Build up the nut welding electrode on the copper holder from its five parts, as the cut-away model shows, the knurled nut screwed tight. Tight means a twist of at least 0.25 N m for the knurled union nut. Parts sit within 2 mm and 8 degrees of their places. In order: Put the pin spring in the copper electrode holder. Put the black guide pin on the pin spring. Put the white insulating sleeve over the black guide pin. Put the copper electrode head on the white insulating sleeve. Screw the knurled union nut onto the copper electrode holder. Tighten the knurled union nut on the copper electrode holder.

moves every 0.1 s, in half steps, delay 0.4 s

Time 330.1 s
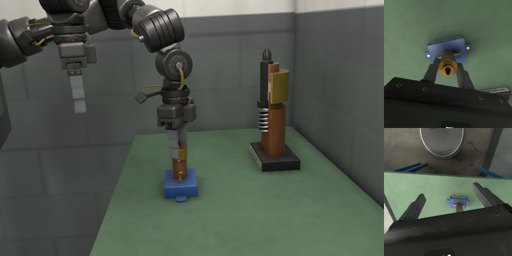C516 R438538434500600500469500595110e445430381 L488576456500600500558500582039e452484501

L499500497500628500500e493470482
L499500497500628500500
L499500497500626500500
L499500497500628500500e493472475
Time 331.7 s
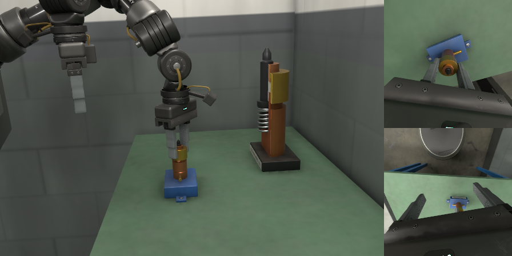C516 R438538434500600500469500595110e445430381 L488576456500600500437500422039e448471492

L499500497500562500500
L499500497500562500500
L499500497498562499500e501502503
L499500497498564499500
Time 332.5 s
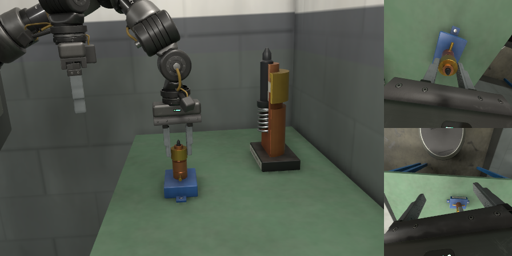C516 R438538434500600500469500595110e444430381 L488576456500600500400500500039e448471492

hold
hold
L500500500500516500500
L500500500500530500500e501500503
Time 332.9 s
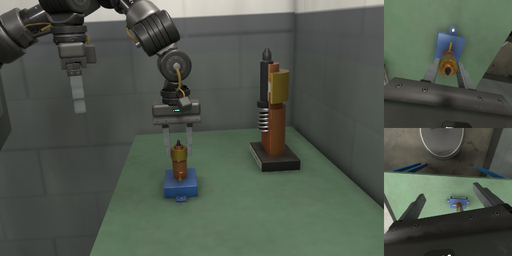C516 R438538434500600500469500595110e444430380 L488576456500600500400500496039e448472492

L500500500500526500500
L500500500500514500500
hold
hold
L500500500500502500510
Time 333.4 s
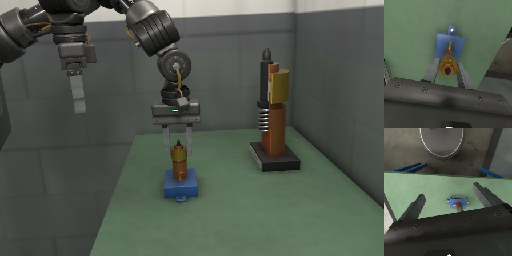C516 R438538434500600500469500595110e444430381 L488576456500600500400500508039e449472492

hold
hold
hold
L500496500500500500521
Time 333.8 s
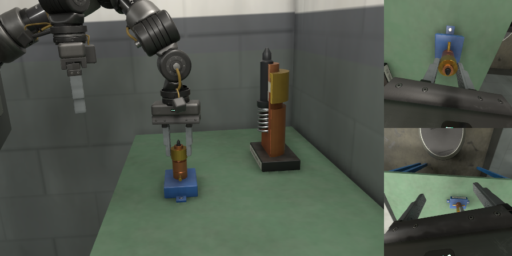C516 R438538434500600500469500595110e445430381 L488576456500600500401500510039e449472492

L500484500
L500466500
L497446501
L494430504
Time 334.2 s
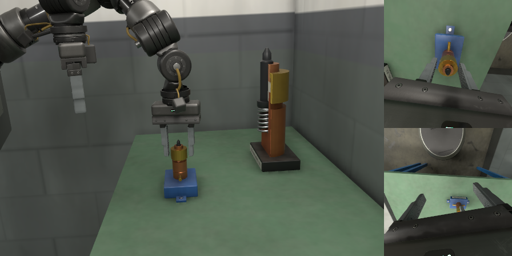C516 R438538434500600500469500595110e445430381 L488576456500600500401500511063e448471492

L480416515
L465412531
L453426543
L450450546
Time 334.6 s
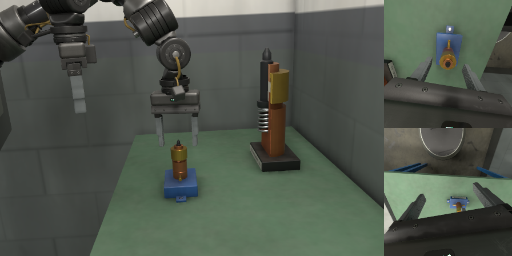C516 R438538434500600500469500595110e445430381 L487566456500600500401500511070e445465493

L457472538
L471482527
L485490515
L493494506
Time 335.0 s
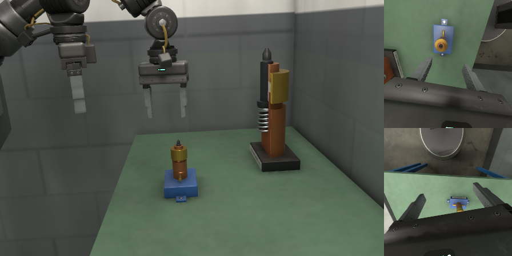C516 R438538434500600500469500595110e445430381 L479551464501600500401501511070e435454502

hold
hold
hold
hold
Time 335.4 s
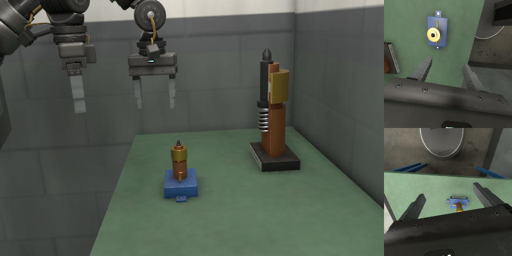C516 R438538434500600500469500595110e445430381 L475548467500600500401500511070e431451506

hold
L498500499
hold
hold
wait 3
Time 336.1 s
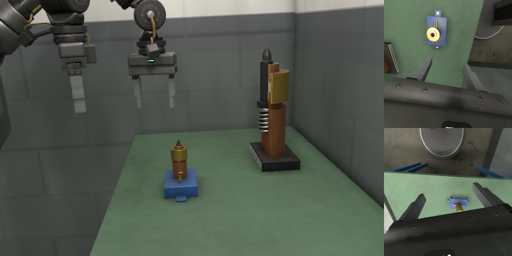C516 R438538434500600500469500595110e444430381 L475548467500600500401500511070e431451506

hold
hold
hold
hold
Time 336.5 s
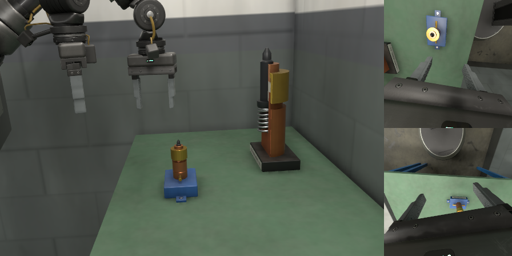C516 R438538434500600500469500595110e444430381 L474548467500600500401500511070e431451506

L500500500
hold
hold
